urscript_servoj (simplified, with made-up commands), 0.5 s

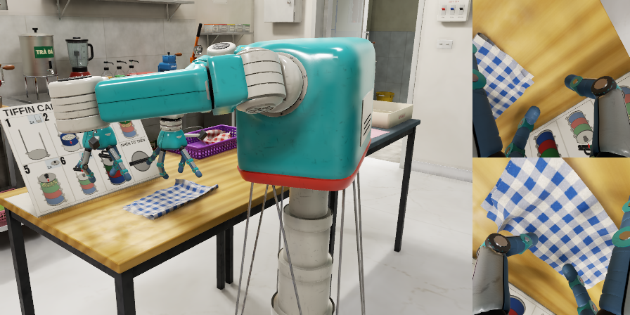R joints 90 22 -90 93 88 -73 11, 396 -1 71, 0 -1 -100, 20 98 -1, 45, tips 0 -29 123, 96 0 109, 0 29 123, -96 0 109. L joints 74 46 -69 92 -97 87 138, 492 185 108, 0 -1 -100, 22 98 -1, 45, tips 0 30 123, 96 0 109, 0 -29 123, -92 0 112. Torso joints 426. Base. Camera -223 1017 469, 37 -88 -29, -92 -39 0
right: servoj([1.5655, 0.3801, -1.5678, 1.6239, 1.5375, -1.2828, 0.1875])
right: rq_move(164)
right: set_thumb([0.000, -0.029, 0.123])
right: set_index([0.096, 0.000, 0.109])
right: set_middle([0.000, 0.029, 0.123])
right: set_ring([-0.096, 0.000, 0.109])
left: servoj([1.2863, 0.8046, -1.2047, 1.6119, -1.6871, 1.5200, 2.4030])
left: rq_move(163)
left: set_thumb([0.000, 0.030, 0.123])
left: set_index([0.096, 0.000, 0.109])
left: set_middle([0.000, -0.029, 0.123])
left: set_ring([-0.092, 0.000, 0.112])
set_torso([0.426])
set_base([0.000, 0.000, 0.0000])

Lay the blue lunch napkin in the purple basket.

right: servoj([1.5784, 0.3003, -1.5523, 1.5697, 1.5418, -1.2978, 0.2146])
right: set_ring([-0.097, 0.000, 0.109])
left: servoj([1.3047, 0.8463, -1.1839, 1.5714, -1.6535, 1.5426, 2.3273])
left: set_middle([0.000, -0.030, 0.123])
left: set_ring([-0.096, 0.000, 0.108])
